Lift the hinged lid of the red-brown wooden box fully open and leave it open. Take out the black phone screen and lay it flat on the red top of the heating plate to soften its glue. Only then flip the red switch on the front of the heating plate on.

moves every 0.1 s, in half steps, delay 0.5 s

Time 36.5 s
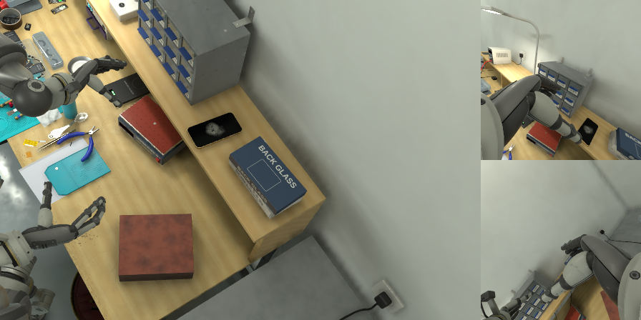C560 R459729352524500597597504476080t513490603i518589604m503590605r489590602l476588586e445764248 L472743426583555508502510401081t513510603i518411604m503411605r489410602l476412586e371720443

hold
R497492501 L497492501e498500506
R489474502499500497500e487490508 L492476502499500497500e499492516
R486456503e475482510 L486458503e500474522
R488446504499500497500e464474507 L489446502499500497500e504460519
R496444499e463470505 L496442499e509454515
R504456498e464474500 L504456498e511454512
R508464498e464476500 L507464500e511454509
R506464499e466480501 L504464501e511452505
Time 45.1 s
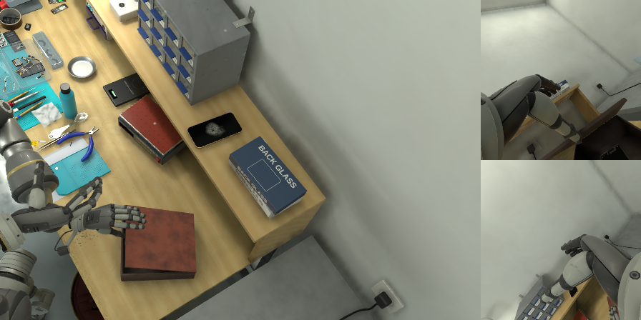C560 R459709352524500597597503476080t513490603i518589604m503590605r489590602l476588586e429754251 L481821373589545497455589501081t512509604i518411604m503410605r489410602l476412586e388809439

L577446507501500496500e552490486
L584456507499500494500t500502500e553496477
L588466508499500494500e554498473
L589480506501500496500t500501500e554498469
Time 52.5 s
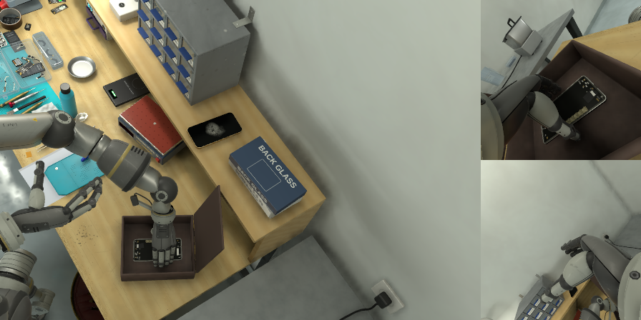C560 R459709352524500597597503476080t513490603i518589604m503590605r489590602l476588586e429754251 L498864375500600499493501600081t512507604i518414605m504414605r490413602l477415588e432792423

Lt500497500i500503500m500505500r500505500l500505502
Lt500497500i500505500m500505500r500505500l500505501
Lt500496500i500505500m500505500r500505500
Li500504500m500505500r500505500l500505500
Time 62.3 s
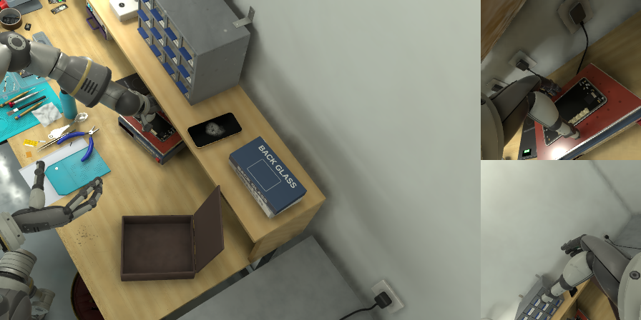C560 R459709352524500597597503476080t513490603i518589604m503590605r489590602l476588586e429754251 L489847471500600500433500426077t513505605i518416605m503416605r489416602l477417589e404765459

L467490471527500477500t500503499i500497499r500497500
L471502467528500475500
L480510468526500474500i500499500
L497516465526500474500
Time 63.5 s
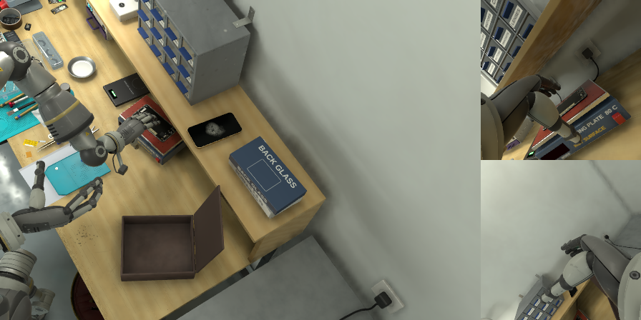C560 R459709352524500597597503476080t513490603i518589604m503590605r489590602l476588586e429754251 L486846454542578547448563443081t512511603i518411604m503411605r489410602l477413586e404777455

L505502496504500498500
hold
hold
hold
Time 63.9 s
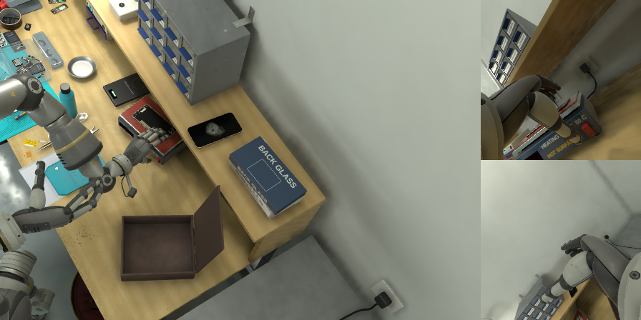C560 R459709352524500597597503476080t513490603i518589604m503590605r489590602l476588586e429754251 L493850448551564557457577453081t512511603i518411604m503411605r489410602l477413586e408789447

hold
L499500502
hold
hold
hold
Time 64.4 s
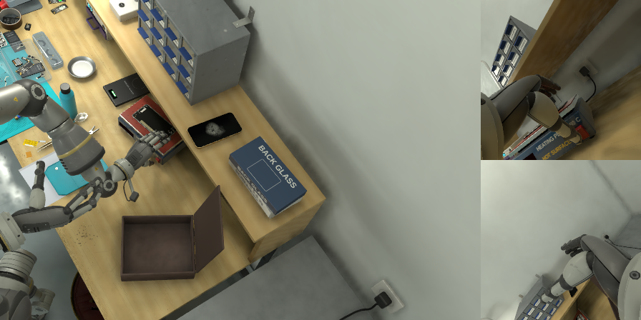C560 R459709352524500597597503476080t513490603i518589604m503590605r489590602l476588586e429754251 L494850446553561559458579455081t512511603i518411604m503411605r489410602l477413586e411791444

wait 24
L506502509
L513502516
L516500515
L514500512
hold
L504500505t501497501
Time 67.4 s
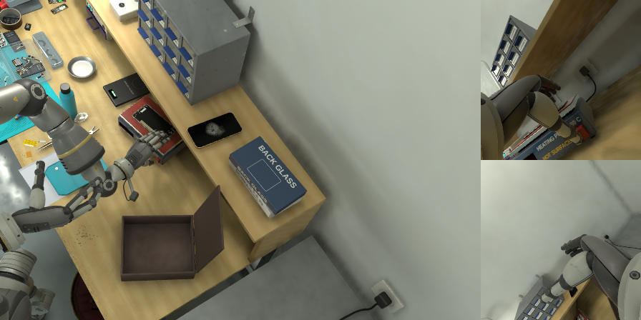C560 R459709352524500597597503476080t513490603i518589604m503590605r489590602l476588586e429754251 L494850447553561558458579455081t512511603i518411604m503411605r489410602l477413586e410791444

hold
Lt501496501
Lt501495502
hold
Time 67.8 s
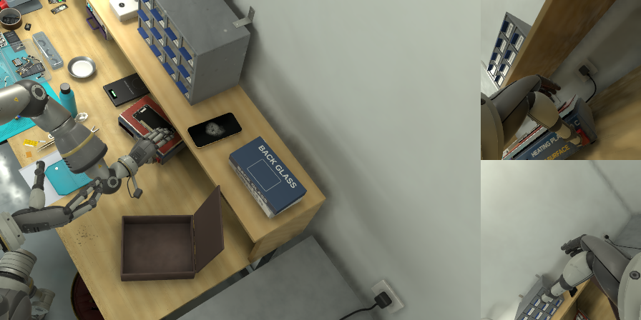C560 R459709351524500597597503476080t513490603i518589604m503590605r489590602l476588586e429754251 L497851449553562558458579455081t512513602i518411604m503411605r489410602l477413586e411791444

Lt501494502
Lt502494502
L494496491t502494502
L483490475t502494502
L486478452500500500500
L497464431t499502499
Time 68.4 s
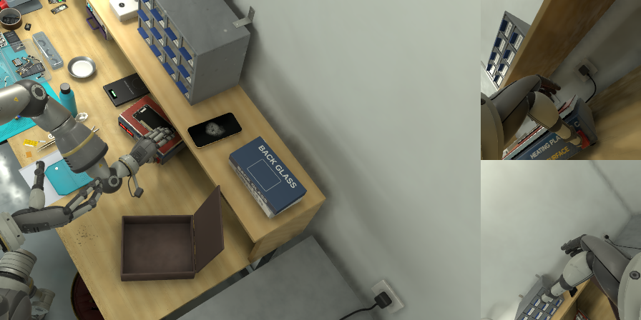C560 R459709351524500597597503476080t513490603i518589604m503590605r489590602l476588586e429754251 L497851450553562558458579455081t512513602i518411604m503411605r489410602l477413586e411791444

L508454419497500501500t499503499
L511452414e524500485
L512450417499500502500
L512452419498500503500
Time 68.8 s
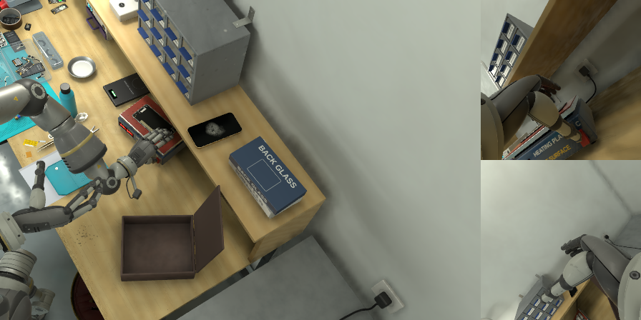C560 R459709352524500597597503476080t513490603i518589604m503590605r489590602l476588586e429754251 L495850447553562558458579455081t514508604i518411604m503411605r489410602l477413586e411791444

L512458431
L509468446
L505482467
L500494488
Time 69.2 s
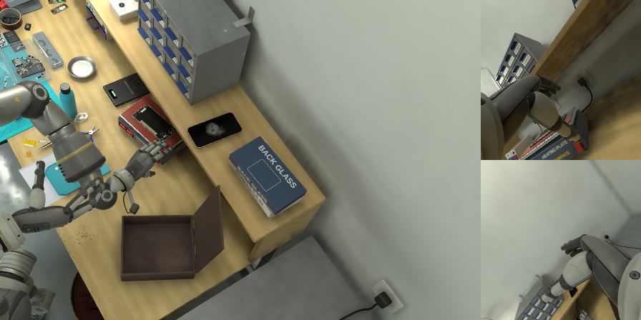C560 R459709352524500597597503476080t513490603i518589604m503590605r489590602l476588586e429754251 L496840431553563557458578454081t513510603i518411604m503411605r489410602l477413586e413791442

hold
hold
hold
L500500500
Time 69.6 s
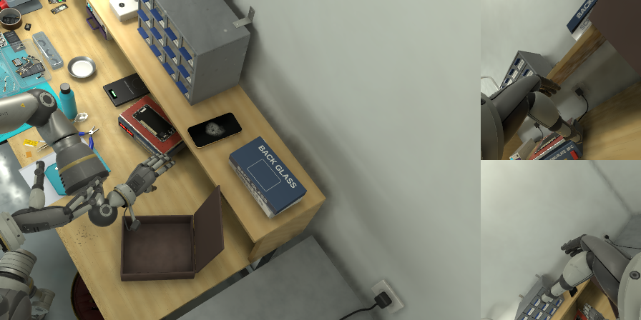C560 R459709352524500597597503476080t513490603i518589604m503590605r489590602l476588586e429754251 L498831416552564557457577453081t513510603i518411604m503411605r489410602l477413586e418792438

hold
hold
hold
hold
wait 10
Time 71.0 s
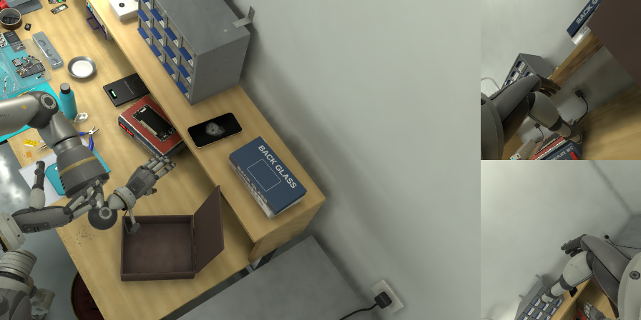C560 R459709352524500597597503476080t513490603i518589604m503590605r489590602l476588586e429754251 L498830414552564557457577453081t513510603i518411604m503411605r489410602l477413586e419793437

hold
hold
hold
hold
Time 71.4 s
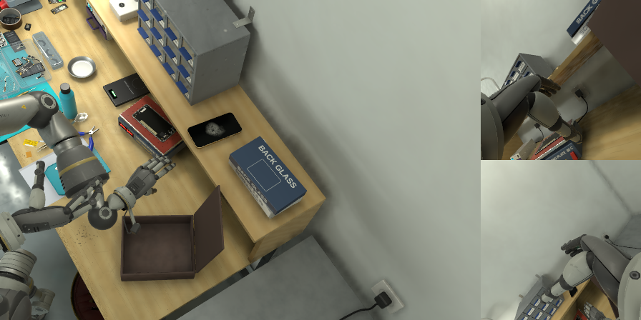C560 R459709352524500597597503476080t513490603i518589604m503590605r489590602l476588586e429754251 L498831414552564557457577453081t513510603i518411604m503411605r489410602l477413586e419793437

hold
hold
hold
hold
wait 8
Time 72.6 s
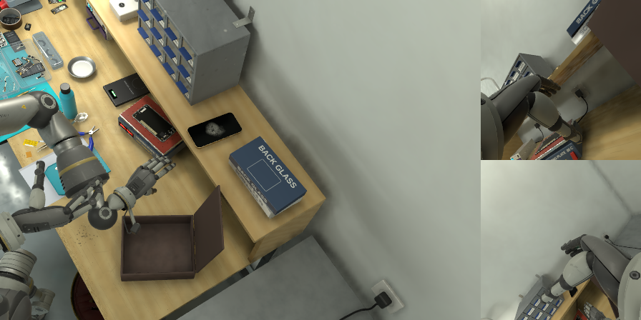C560 R459709352524500597597503476080t513490603i518589604m503590605r489590602l476588586e429754251 L498831414552564557457577453081t513510603i518411604m503411605r489410602l477413586e419793437

done
